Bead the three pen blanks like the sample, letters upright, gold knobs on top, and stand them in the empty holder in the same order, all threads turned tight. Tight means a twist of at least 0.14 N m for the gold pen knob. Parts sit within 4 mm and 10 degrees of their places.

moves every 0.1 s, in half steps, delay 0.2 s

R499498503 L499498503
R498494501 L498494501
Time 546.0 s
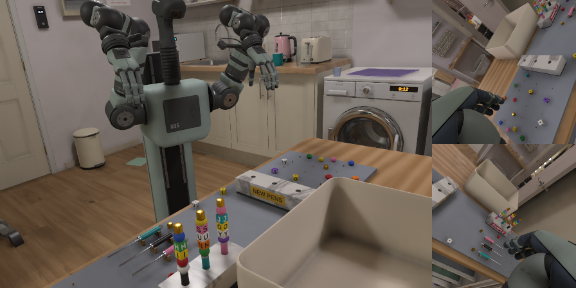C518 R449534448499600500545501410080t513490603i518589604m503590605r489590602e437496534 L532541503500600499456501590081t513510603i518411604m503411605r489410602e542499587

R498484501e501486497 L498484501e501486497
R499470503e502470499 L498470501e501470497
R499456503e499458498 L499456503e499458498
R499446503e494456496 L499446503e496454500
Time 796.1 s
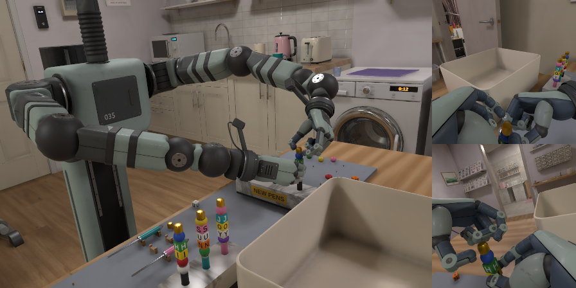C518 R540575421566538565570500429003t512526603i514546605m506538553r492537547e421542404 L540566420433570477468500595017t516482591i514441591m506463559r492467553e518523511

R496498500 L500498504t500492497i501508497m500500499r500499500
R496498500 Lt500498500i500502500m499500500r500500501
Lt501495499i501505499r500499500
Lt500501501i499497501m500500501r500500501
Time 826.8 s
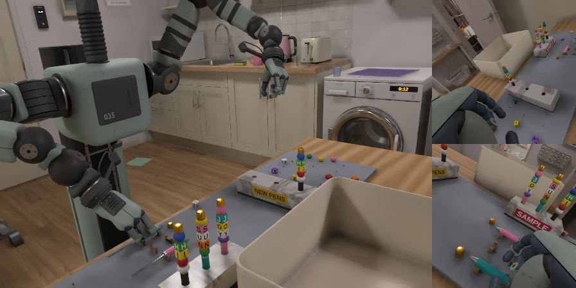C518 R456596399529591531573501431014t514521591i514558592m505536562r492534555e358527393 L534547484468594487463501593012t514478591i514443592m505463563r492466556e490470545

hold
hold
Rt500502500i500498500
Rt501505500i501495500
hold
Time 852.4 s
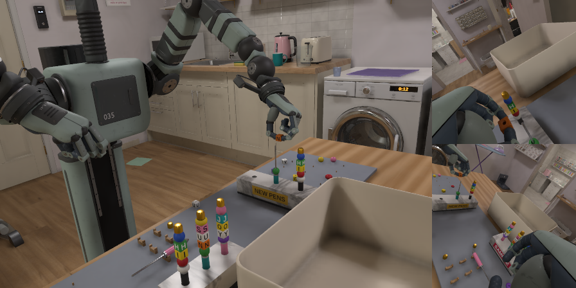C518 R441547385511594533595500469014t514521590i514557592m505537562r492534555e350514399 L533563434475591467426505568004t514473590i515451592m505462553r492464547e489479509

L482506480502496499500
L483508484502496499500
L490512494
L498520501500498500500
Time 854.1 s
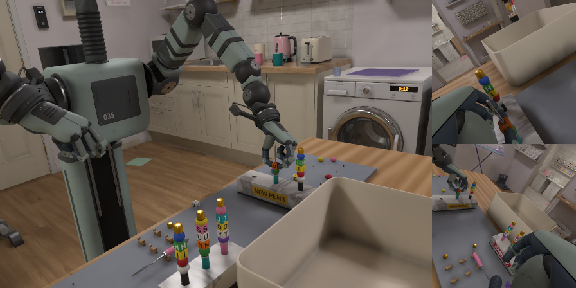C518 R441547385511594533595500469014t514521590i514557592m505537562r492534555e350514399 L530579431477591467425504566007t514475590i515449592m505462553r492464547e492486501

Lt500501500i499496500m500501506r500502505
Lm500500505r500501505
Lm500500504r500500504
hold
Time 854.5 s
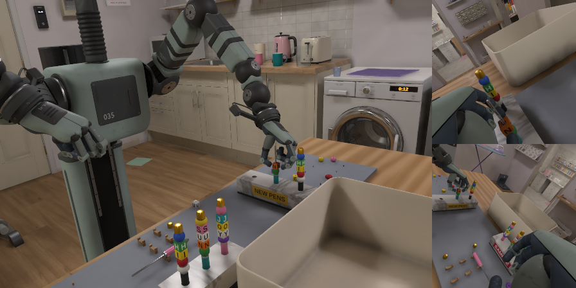C518 R441547385511594533595500469014t514521590i514557592m505537562r492534555e350514399 L530579431477591467425504566015t514481590i514442592m505464558r492466551e492486501

Lm500500502r500500502
hold
L501494502
L501470502
L499442503
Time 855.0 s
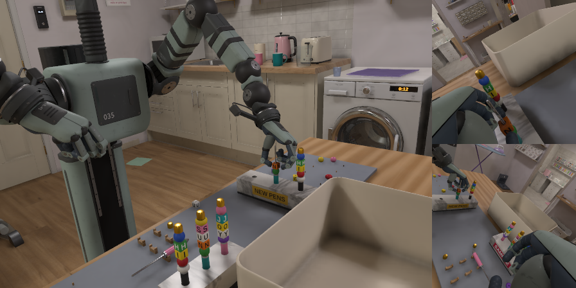C518 R441547385511594533595500469014t514521590i514557592m505537562r492534555e350514399 L530579431477591467425504566014t514479590i514442592m505464562r492466555e492486501

L491422504
L478420504
L436450504501502502500
L394488506502506504500
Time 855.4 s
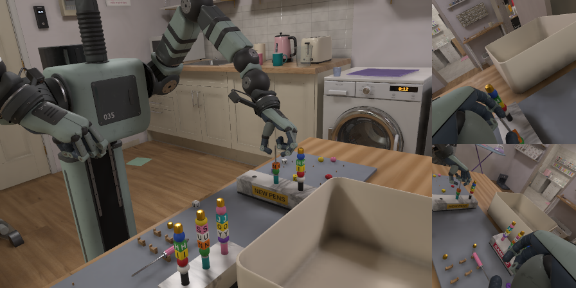C518 R441547385511594533595500469014t514521590i514557592m505537562r492534555e350514399 L529569431477591467425504566013t514479590i514442592m505464562r492466555e488481505

L375514507502506504500
L374528510500504504500
L384554509499504503500e476502483
L400578508501504502500e510522471
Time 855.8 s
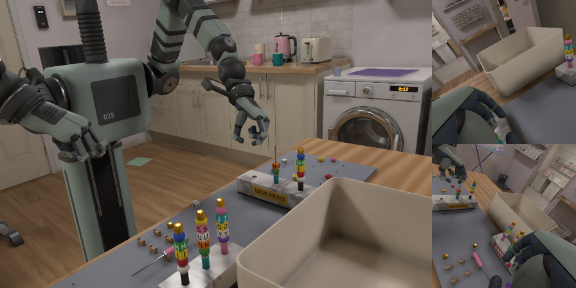C518 R441547385511594533595500469014t514521590i514557592m505537562r492534555e350514399 L510564431474591468426503568013t514479590i514442592m505464562r492466555e476473506

L423598506502504504500e536544456
L443604505501504502500e539560443
L460586504e537558453
L471556505500502500500e533544471
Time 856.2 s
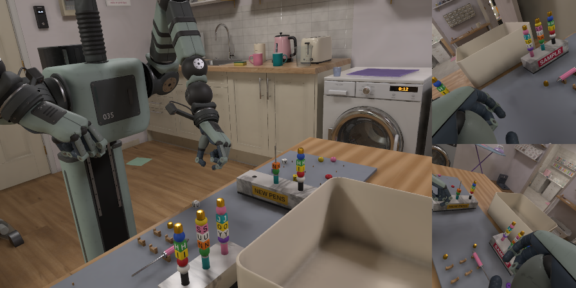C518 R441547385511594533595500469014t514521590i514557592m505537562r492534555e350513399 L488579432471591470428501570013t514479590i514442592m505464562r492466555e475477500

L487526504
hold
hold
hold
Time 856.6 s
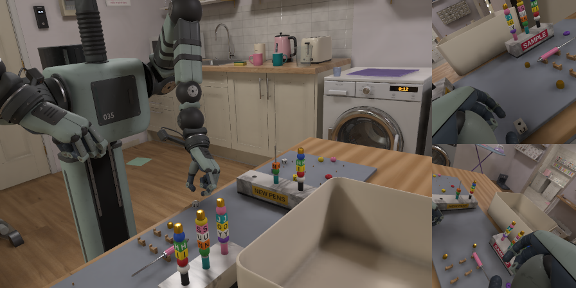C518 R441547385511594533595500469014t514521590i514557592m505537562r492534555e350514399 L482593433471591470429500571013t514479590i514442592m505464562r492466555e481486493

hold
hold
L493514490
L488526479498502501500
L490530483
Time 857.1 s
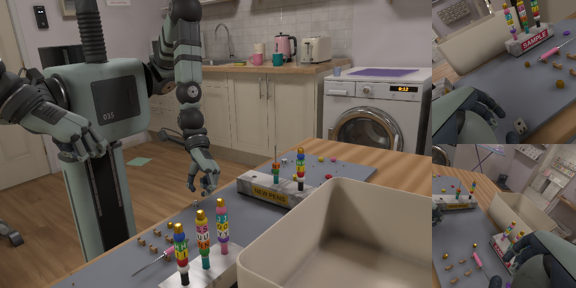C518 R441547385511594533595500469014t514521590i514557592m505537562r492534555e350514399 L482593433471591470429500571013t514479590i514442592m505464562r492466555e481486493

L497526493e518530487
L499516503
L500504504500500500500
hold
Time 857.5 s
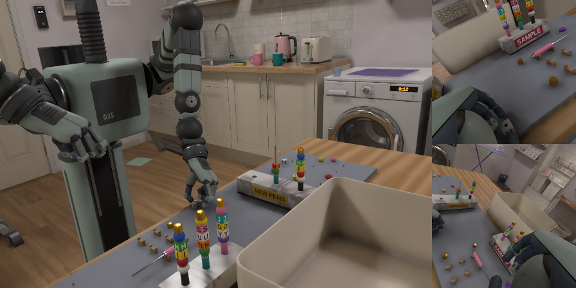C518 R441547385511594533595500469014t514521590i514557592m505537562r492534555e350514399 L480599429470591470430500571013t514479590i514442592m505464562r492466555e482492489

Lt500499500i500502500
Lt501495500i501505500
Li501505500
Li501505500
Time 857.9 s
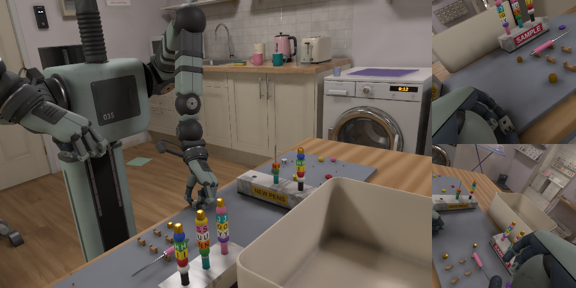C518 R441547385511594533595500469014t514521590i514557592m505537562r492534555e350514399 L480600429470591470430500571013t514479590i514443592m505464562r492466555e483492489

Lt500498500i500505500
Li500505500
Lt500498500i501505500
Lt500501499i501502498
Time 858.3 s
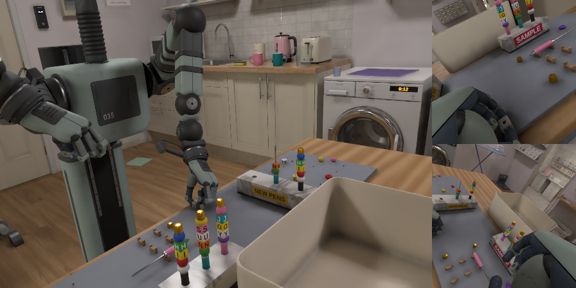C518 R441547385511594533595500469014t514521590i514557592m505537562r492534555e350514399 L480600429470591470430500571006t515474590i515449592m505464562r492466555e483492489

Lt500498498i501503497m500500498r500500499
Lt501495497i501505496m500500497r500500497
hold
Lt501494498i501506498m500500497
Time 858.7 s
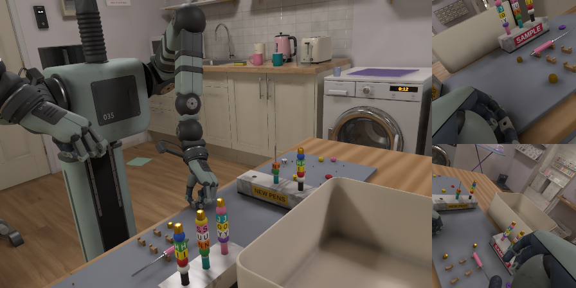C518 R441547385511594533595500469014t514521590i514557592m505537562r492534555e350514399 L480600429470591470430500571005t514475590i516451591m505463562r492466555e483492489

Lm500500497r500500498
Lr500500498
Lt500494498m500500497r500500498
L501498502
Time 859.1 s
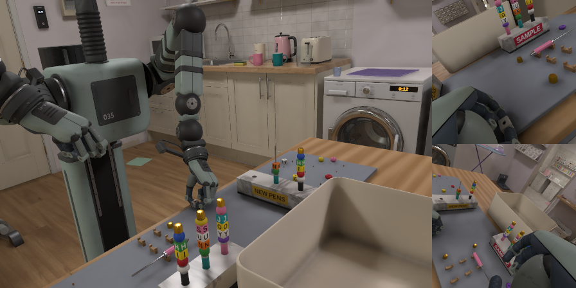C518 R441547385511594533595500469014t514521590i514557592m505537562r492534555e350514399 L480600429470591470430500571004t515474590i516451592m505463558r492466552e483492489

L501490502m500500498r500500498
L501476502m500500498
L504456503
L511436504t501494498m500499498r500499498
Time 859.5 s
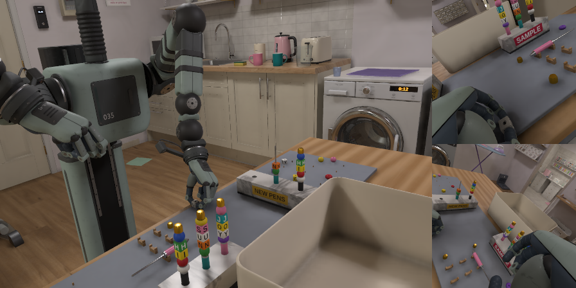C518 R441547385511594533595500469014t514521590i514557592m505537562r492534555e350514399 L480599429470591470430500571004t515474590i516451592m505463555r492466550e483492489

L524412504500498500500
L537394507
L548388508500498500500
L560392509500498500500r499499500
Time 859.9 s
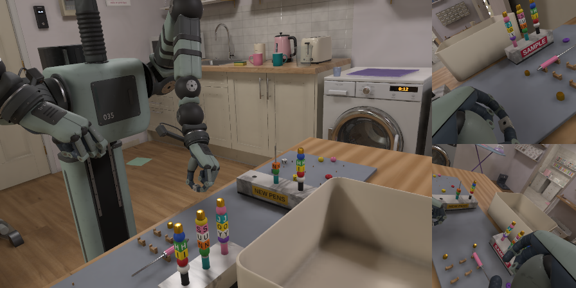C518 R441547385511594533595500469014t514521590i514557592m505537562r492534555e350514399 L483586429470591470430500571004t515474590i516451592m505463553r492465548e482483497

L578408509499496498500
L596430511499496498500
L611458513499496498500
L620482513499494498500
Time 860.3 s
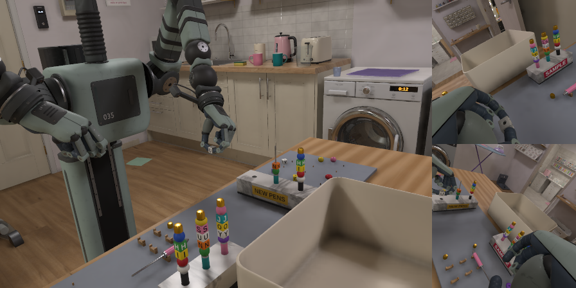C518 R441547385511594533595500469014t514521590i514557592m505537562r492534555e350514399 L496564431472591469428501569004t515474590i516451592m505462553r491465547e482472514

L620500513499494498500
L611510513499494498500
L583522511499496498500
L548526508
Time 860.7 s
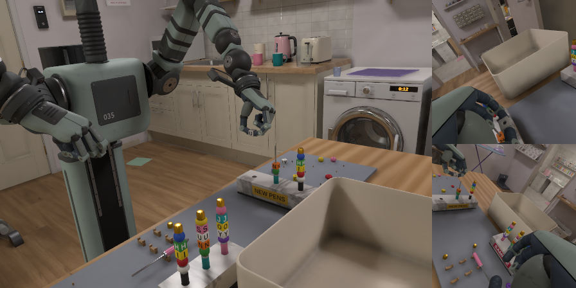C518 R441547385511594533595500469014t514521590i514557592m505537562r492534555e350514399 L520559433474591468426502567004t515474590i516451592m505462553r491464547e492475520

L520518506
hold
hold
hold
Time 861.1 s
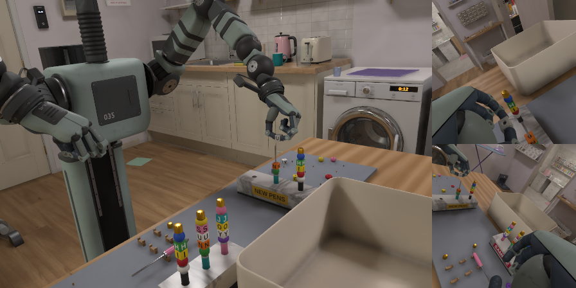C518 R441547385511594533595500469014t514521590i514557592m505537562r492534555e350514399 L533563435475591468425502566004t515474590i516451592m505462553r491464547e498481519

L489500492501496497500
L482502482503494496500
L481506483
L489508490502498499500
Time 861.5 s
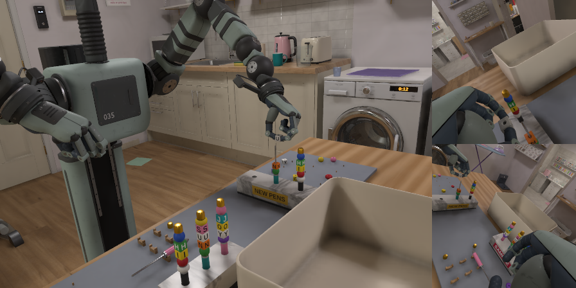C518 R441547385511594533595500469014t514521590i514557592m505537562r492534555e350514399 L532563434476591467424503565004t515474590i516451592m505462553r491464547e498480518

L495512498
L499516503
L500528504
L501538502
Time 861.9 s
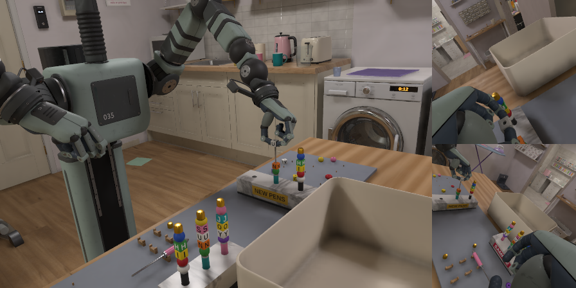C518 R441547385511594533595500469014t514521590i514557592m505537562r492534555e350514399 L529565431477592469423503563004t515474590i516451592m505462553r491464547e496481514

L501540502
L501532502t501495498i500505497
L500518504t501498499i500502499
Lt500501500i500499500
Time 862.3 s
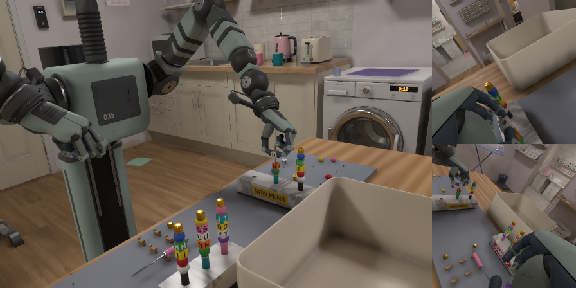C518 R441547385511594533595500469014t514521590i514557592m505537562r492534555e350514399 L530573431477592469423503563004t515474590i516451592m505462553r491464547e498484512

hold
L501498502i500499500
Lt500501500i500499500
Lt500504500i500497500
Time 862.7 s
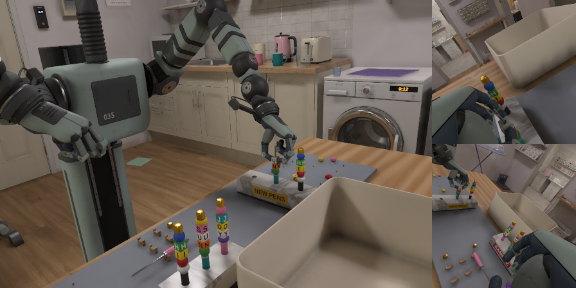C518 R441547385511594533595500469014t514521590i514557592m505537562r492534555e350514399 L530575431477592468423503563006t515475590i516450592m505462553r491464547e499486511

Lt499508500i499491499m500501503r500501502
Lt499505500i499493499m500501506r500501504
Lt499502500m500501507r501502505
Lt500498500i499499500r501501505
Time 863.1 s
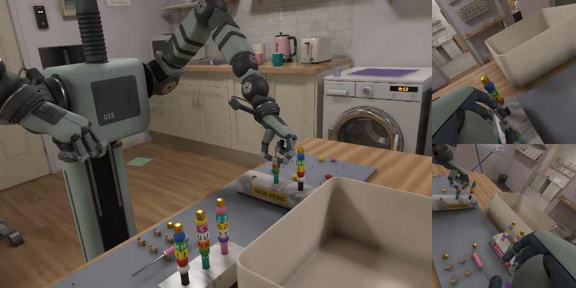C518 R441547385511594533595500469014t514521590i514557592m505537562r492534555e350514399 L530575431477592468423503563011t515478590i516447592m505463553r491465548e499486511

Lm500500504r500501504
Lr500500503
Lm500500502
hold
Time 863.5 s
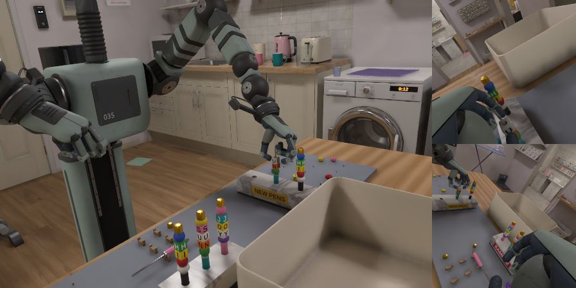C518 R441547385511594533595500469014t514521590i514557592m505537562r492534555e350514399 L530575431477592468423503563014t514480590i514442592m505464560r492466554e499486511

L500496504
L505482511
L510464517
L514448520
L514440520
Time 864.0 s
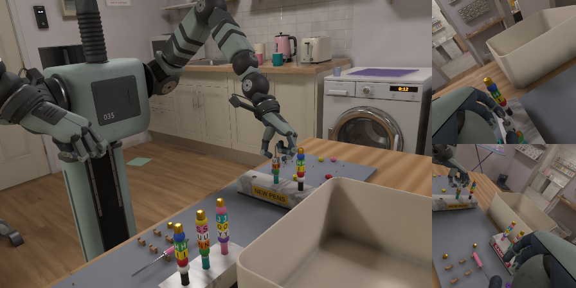C518 R441547385511594533595500469014t514521590i514557592m505537562r492534555e350514399 L531573432477592469423503563014t514479590i514442592m505464562r492466555e499485512

L510446515
L506460508
L504480505
L502494504
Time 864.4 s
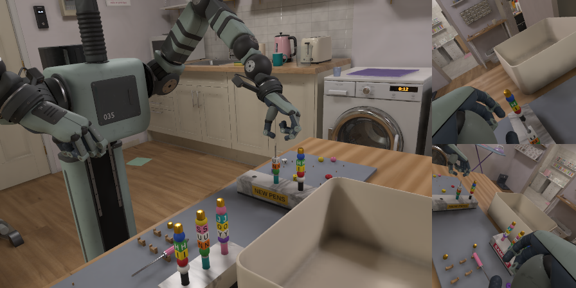C518 R441547385511594533595500469014t514521590i514557592m505537562r492534555e350514399 L533562435478592468423503563014t514479590i514442592m505464562r492466555e496480518

hold
L499498503
hold
B500500507
B500500519
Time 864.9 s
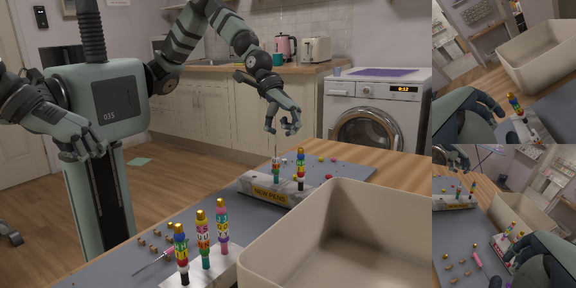C518 R441547385511594533595500469014t514521590i514557592m505537562r492534555e350514399 L533560435477592469423503563014t514479590i514442592m505464562r492466555e496479519

B500500533
B499500545
B499499556
B499499565
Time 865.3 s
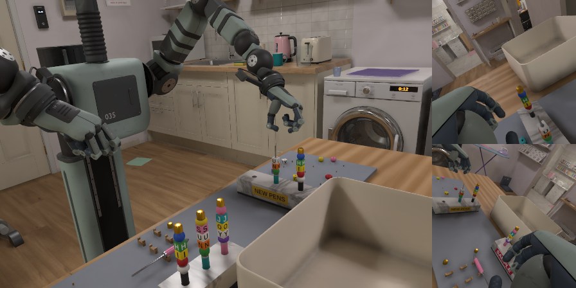C518 R447547387509594533596500474014t514521590i514557592m505537562r492534555e356514396 L537560442479592467419503559014t514479590i514442592m505464562r492466555e495479524

B500499572
B500500576
B499500577
B499500575
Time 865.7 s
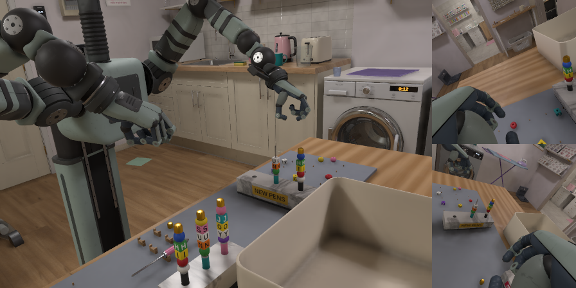C518 R470547398503594534600500492014t514521590i514557592m505537562r492534555e379514390 L548560468486592464410503543014t514479590i514442592m505464562r492466555e492479541

B499499571
B499499564
B499500555
B500500544
